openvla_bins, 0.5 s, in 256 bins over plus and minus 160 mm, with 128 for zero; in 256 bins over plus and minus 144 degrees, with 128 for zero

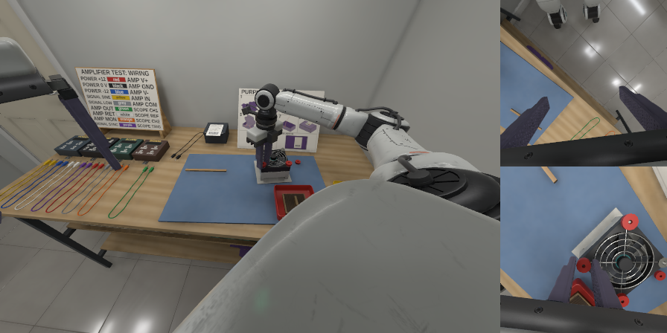R 51 -12 660, 0 73 68, 75 -45 48, 28. L -280 26 244, 0 73 68, -69 50 -53, 128. Base. Head -47 43. Camera 548, 0 -73 -68

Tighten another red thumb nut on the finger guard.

128 128 128 128 137 136 0 128 128 128 128 128 128 255 128 128 128 128 128
